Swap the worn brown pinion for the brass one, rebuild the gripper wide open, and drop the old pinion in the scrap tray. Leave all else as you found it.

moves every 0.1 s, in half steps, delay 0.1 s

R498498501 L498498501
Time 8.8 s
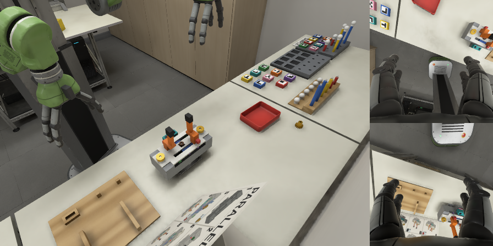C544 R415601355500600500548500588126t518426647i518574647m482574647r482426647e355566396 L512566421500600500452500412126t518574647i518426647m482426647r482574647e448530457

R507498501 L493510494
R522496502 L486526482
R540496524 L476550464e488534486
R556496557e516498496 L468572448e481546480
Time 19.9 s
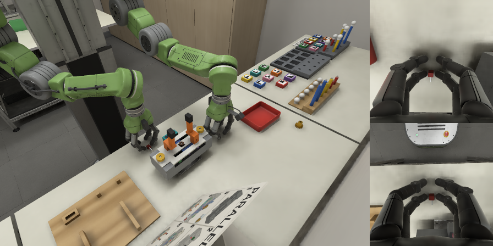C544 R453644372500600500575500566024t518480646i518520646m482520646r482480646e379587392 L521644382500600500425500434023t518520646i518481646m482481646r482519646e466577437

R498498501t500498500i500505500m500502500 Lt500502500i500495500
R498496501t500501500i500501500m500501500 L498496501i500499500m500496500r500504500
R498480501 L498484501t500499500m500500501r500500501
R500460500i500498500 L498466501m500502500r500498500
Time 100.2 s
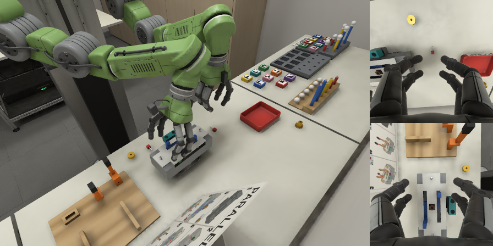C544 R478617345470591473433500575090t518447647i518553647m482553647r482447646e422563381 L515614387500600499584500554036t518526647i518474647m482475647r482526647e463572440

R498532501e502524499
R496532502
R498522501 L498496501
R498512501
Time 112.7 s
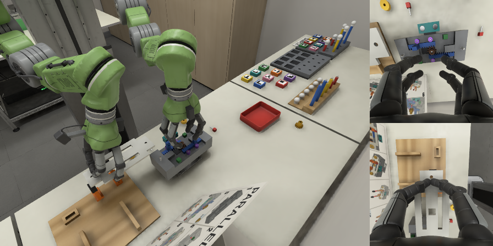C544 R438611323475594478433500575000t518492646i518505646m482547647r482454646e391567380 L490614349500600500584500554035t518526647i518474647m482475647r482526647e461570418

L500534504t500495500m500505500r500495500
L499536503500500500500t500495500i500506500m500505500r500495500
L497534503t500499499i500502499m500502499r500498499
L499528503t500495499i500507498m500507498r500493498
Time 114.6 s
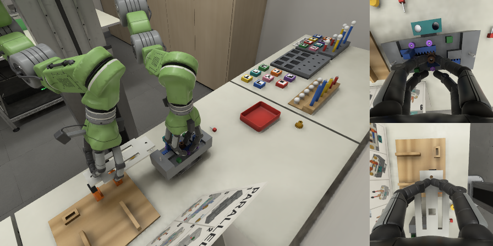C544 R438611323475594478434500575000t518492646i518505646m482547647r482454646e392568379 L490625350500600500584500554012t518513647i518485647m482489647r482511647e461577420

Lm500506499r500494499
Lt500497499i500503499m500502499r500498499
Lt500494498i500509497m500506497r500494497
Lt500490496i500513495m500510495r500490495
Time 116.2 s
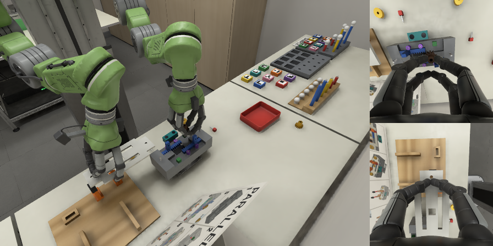C544 R438611323475594479434500575000t518492646i518505646m482547647r482454646e392568379 L496612362500600499584500554009t518512647i518486647m482494645r482505646e461573427

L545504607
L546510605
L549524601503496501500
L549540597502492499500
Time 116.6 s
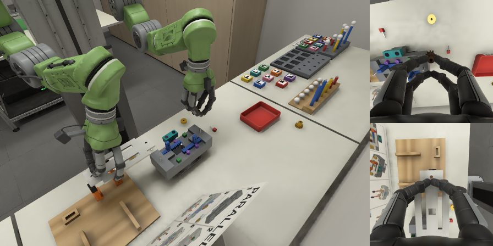C544 R438611323475594478434500575000t518492646i518505646m482547647r482454646e392568379 L505614383500600499584501555009t518512647i518486647m482494645r482505646e460575440

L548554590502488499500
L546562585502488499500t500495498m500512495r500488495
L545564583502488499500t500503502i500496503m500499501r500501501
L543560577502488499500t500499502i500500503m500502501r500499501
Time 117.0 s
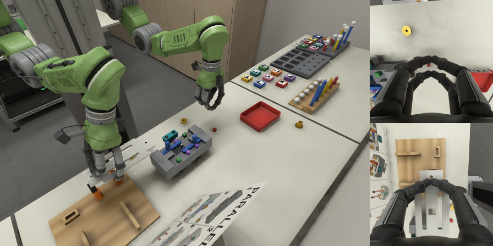C544 R438611323475594478434500575000t518492646i518505646m482547647r482454646e392568379 L515626400499600499579501561000t518507645i518493645m482493646r482506646e458582448

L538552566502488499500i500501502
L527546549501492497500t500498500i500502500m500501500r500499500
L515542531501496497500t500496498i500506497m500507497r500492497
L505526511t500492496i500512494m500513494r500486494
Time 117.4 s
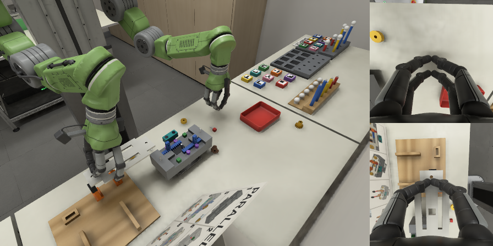C544 R438611323475594478434500575000t518492646i518505646m482547647r482454646e392568379 L522637411499600500575501566000t518506647i518493647m482493647r482506647e457586451

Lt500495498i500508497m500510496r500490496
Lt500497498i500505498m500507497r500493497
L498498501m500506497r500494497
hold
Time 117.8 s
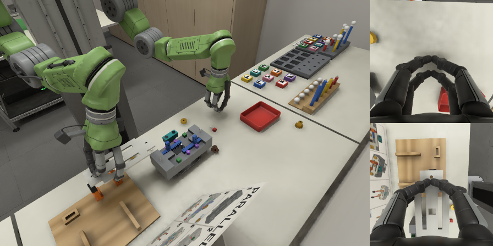C544 R438611323475594478434500575000t518492646i518505646m482547647r482454646e392568379 L522638411500600500575500566000t518506646i518494646m482494647r482506647e457586451

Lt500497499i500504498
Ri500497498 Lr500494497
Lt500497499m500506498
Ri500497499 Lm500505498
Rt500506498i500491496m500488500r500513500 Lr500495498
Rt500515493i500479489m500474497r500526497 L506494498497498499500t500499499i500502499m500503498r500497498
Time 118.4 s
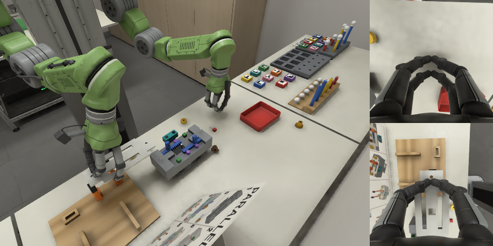C544 R438611323475594478434500575000t518492646i518505646m482547647r482454646e392568379 L522638411500600500575500566000t518506646i518494646m482493647r482506647e457586451

Rt500521488i500471481m500463492r500537492 L518486492497492497500t500506500i500495500m500496499r500505499
Rt500520489m500464493 L540472486495484493500t500513500i500488500m500487500r500513500
Rt500519489i500472482 L564458478492474490500t500513500i500486500m500485500r500515500
L583452470488468488500
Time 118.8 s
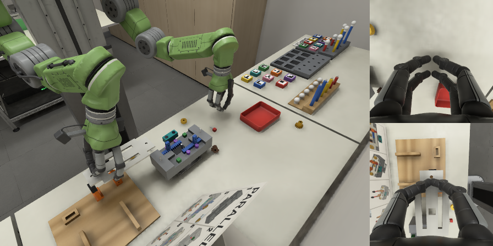C544 R438611323475594478434500575000t518495645i518504645m482545647r482456647e392568379 L528634409503600497570500572013t518516646i518487646m482486646r482513646e463585449

L591456469487468484500m500495500
L592466471488468481500
L592476472487468479500
L593486474488470477500r500499500
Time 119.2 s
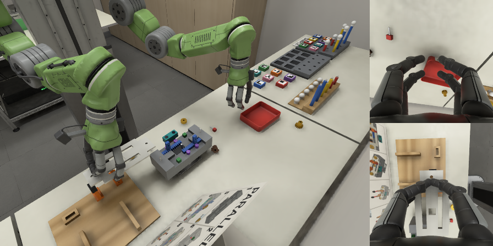C544 R439611323475594478434500575000t518495645i518504645m482545647r482456647e392568379 L547626402515598491551500586026t518521646i518479646m482479646r482522646e474583443

L594492476489470474500i500501500m500501500
L594496476488470472500
Rt500516491i500476485m500469495r500531494 L594498476490472472500
Rt500509495i500485492m500480498r500521498 L593498474492472471500
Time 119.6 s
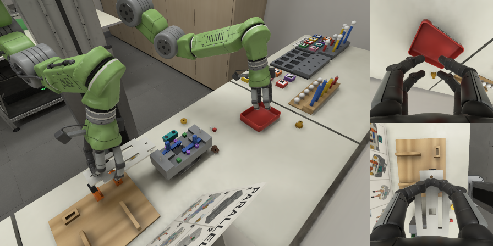C544 R438611323475594478434500575000t518495645i518504645m482545647r482456647e392568379 L568625396533594489532500595025t518521646i518480646m482479646r482521646e482581439

Rt500501499i500495498m500491500r500509500 L595496473492472471500
Rt500498500i500500499m500496500r500504500 L593498474495472472500
Rt500507496i500489494m500483499r500517498 L590498476497472471500
Rt500516491i500477486m500469495r500531494 L575504477498476475500
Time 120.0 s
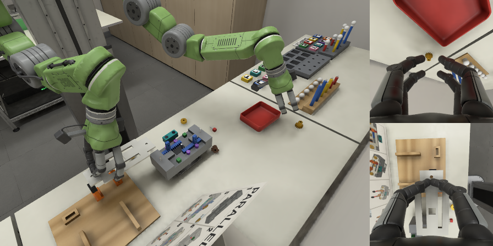C544 R438611323475594478434500575000t518492645i518505645m482547647r482455647e392568379 L585625392549587493515500599025t518521646i518480646m482480646r482521646e488578434

Rt500520489i500473483m500463493r500537492 L558512483498482479500
Rr500536492 L535518490499488487500
L514520496
Ri500473483 L500516500
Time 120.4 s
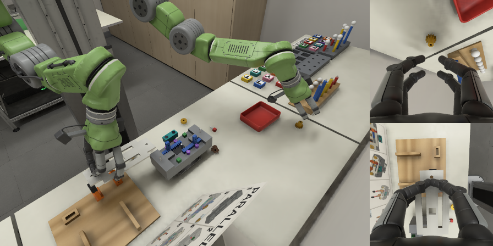C544 R439611323475594478434500575000t518494644i518504644m482546647r482456646e392568379 L599628388561580500500500600025t518521646i518480646m482480646r482521646e495572428

hold
Rt500519490
L496496500499500498500
hold
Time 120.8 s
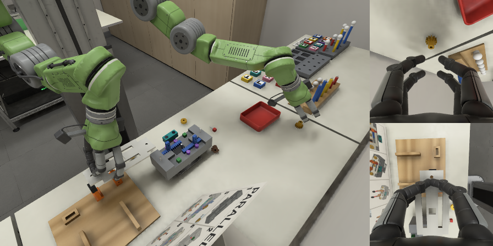C544 R438611323475594478434500575000t518494644i518504644m482546647r482456646e392568379 L599630388561579500501500600025t518521646i518480646m482480646r482521646e495572428

L498498501
hold
hold
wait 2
L496496500
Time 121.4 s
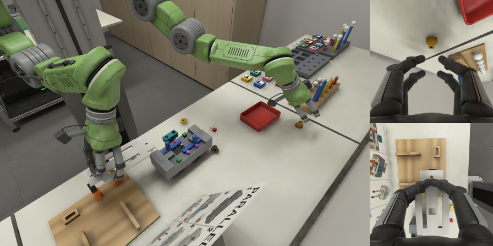C544 R438611323475594478434500575000t518494644i518504645m482546647r482456646e392568379 L599630388561579500501500600025t518521646i518480646m482480646r482521646e495573428

hold
hold
hold
L496506502500514500500
L497514499500528500500
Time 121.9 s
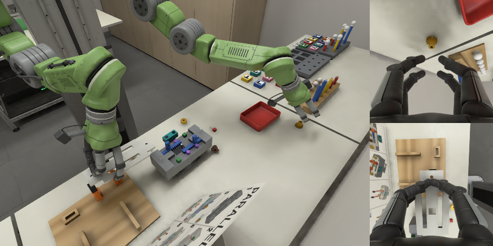C544 R438611323475594478434500575000t518494644i518504645m482546647r482456646e392568379 L599629387561579499501500600025t518521646i518480646m482480646r482521646e495573429

L498526501500534500500
L500532500499530498500
L496534502499518498500
L497524499500508500500
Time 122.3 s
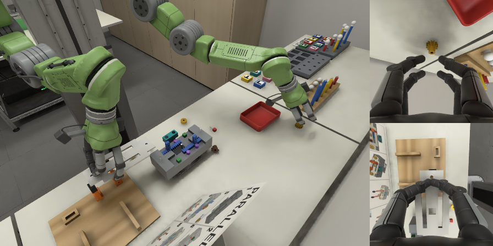C544 R438611323475594478434500575000t518494644i518504645m482546647r482456646e392568379 L599636387560579486522500597025t518521646i518480646m482480646r482521646e494575432

L497512499
hold
hold
L496496502
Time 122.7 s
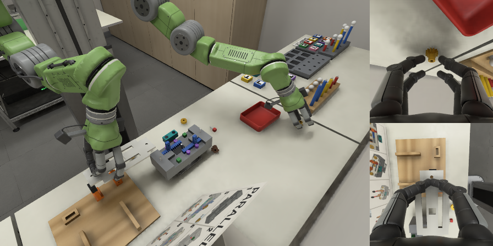C544 R439611323475594478434500575000t518494644i518504645m482546647r482456646e392568379 L599638387559579485524500597025t518521646i518480646m482480646r482521646e495575432

Lt500498500i500502500m500502500r500498500
Lt500496500i500504500m500504500r500496500
hold
Lt500496500i500504500m500504500r500496500
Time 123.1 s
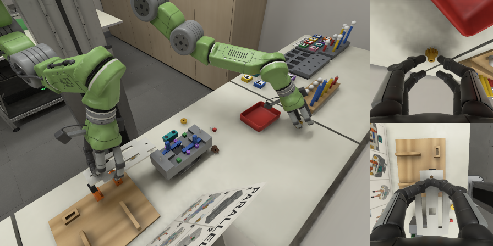C544 R439611323475594478434500575000t518494644i518504645m482546647r482456646e392568379 L599638387559579485524500597018t518518646i518483646m482483646r482518646e495575432

Lt500496500i500504500m500504500r500496500
Lt500496500i500504500m500504500r500496500
Lt500496500i500504500m500504500r500496500
Lt500501500i500499500m500504500r500496500
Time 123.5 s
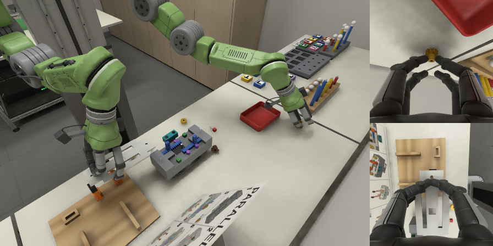C544 R439611323475594478434500575000t518494644i518504645m482546647r482456646e392568379 L599638387559579485524500597012t518514646i518486647m482487646r482513646e495575432

Lm500504500r500496500
Lm500504500r500496500
Lm500504500r500496500
Lm500504500r500496500
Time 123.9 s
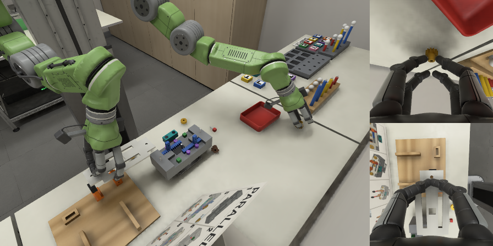C544 R439611323475594478434500575000t518494644i518504645m482546647r482456646e392568379 L599638387559579485524500597014t518515646i518485646m482492646r482509646e495575432

Lm500504500r500496500
Lt500497499i500504498m500504498r500496498
Lt500498500i500502500m500502500r500498500
Lt500496501i500504501m500503500r500497500
Lt500499499i500502499m500504498r500496498
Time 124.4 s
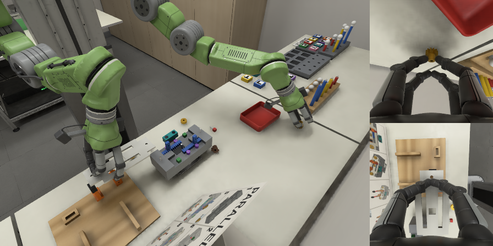C544 R438611323475594478434500575000t518494644i518504645m482546647r482456646e392568379 L599638387559579485524500597012t518514646i518486646m482493647r482507647e495575432

Lt500496497i500508496m500509495r500491495
L498496501t500495497i500508496m500510495r500490495
L498478501t500494498i500508497m500510495r500490495
L496458500m500510496r500490496
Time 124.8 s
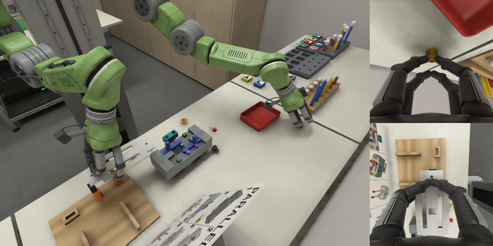C544 R439611323475594478434500575000t518494644i518504645m482546647r482456646e392568379 L599638387559579485524500597009t518513645i518488645m482494646r482506646e494575432

L481440497m500511496r500489496
L463436494500502500500
L434454486500504500500t500494498i500509497m500512495r500488495
L405480481500506500500t500493497i500511496m500514493r500486493
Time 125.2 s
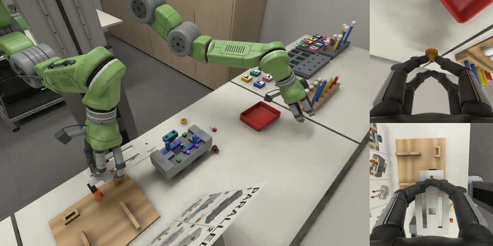C544 R439611323475594478434500575000t518494644i518504645m482546647r482456646e392568379 L595627386560579485525500597009t518513646i518488645m482494647r482506647e488579434

L386498476500508500500
L382500476500508500500t500492497
L382502476500508500500
L382502476500508500500
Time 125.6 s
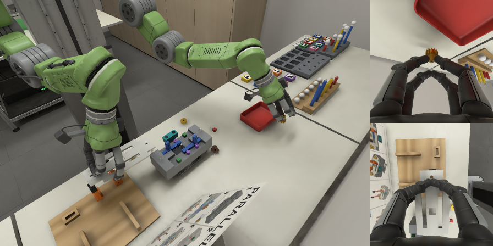C544 R438611323475594478434500575000t518494644i518504645m482546647r482456646e392568379 L572626381559579481530500595007t518512645i518489645m482495647r482506647e471588439

L384502477500508500500i500507497m500515493r500485493
L390504476500508500500t500497499
L407510480501506502500t500501503i500498503m500501500r500498500
L427520485501504502500
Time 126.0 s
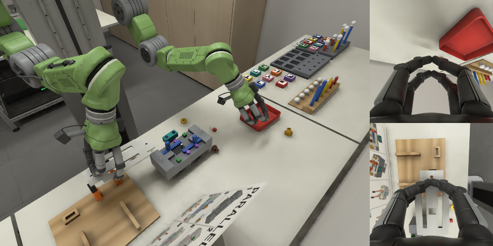C544 R438611323475594478434500575000t518494644i518504645m482546647r482456646e392568379 L549626376558578478535500594000t518507644i518495643m482495647r482506647e459592444

L458530492t500499502i500500503
L481538497500502500500t500496500i500503501
L496532500t500498499i500502499m500506498r500494498
Lt500494497i500508496m500511495r500489495
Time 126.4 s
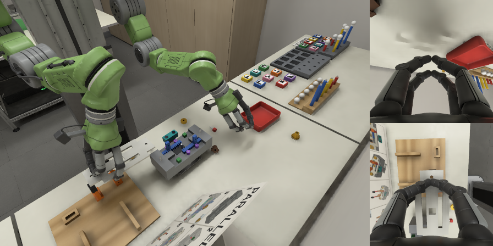C544 R438611323475594478434500575000t518494644i518504645m482546647r482456646e392568379 L542633375557579478536500593000t518507647i518493647m482493647r482507648e456593446

Lt500496498i500505497m500508497r500492497
hold
L503496501t500497499i500504498m500507497r500494497
L515490500t500503499i500498499m500500498r500500498
L536484498t500510500i500490500m500490499r500510499
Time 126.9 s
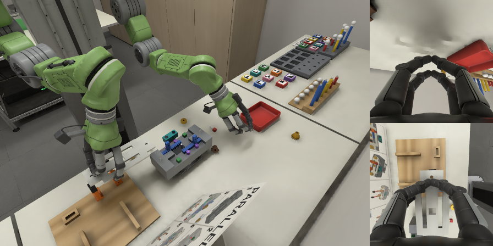C544 R438611323475594478434500575000t518494644i518504645m482546647r482456646e392568379 L543633375557579477537500593000t518506646i518493646m482494647r482506647e456593446

L564478497t500513501i500487501m500485500r500515500
L586476499500498500500i500489501
L598480501501496502500t500505500
L602484501501496502500i500497500m500498500r500502500
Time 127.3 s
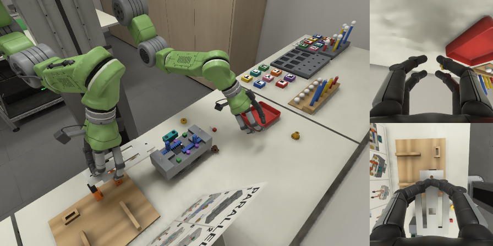C544 R438611323475594478434500575000t518494644i518504645m482546647r482456646e392568379 L557629374557579478536500593021t518519647i518481646m482480647r482520647e467589439

L604486500501496502500
L600488500501496502500
L595488499501496502500
L582492500
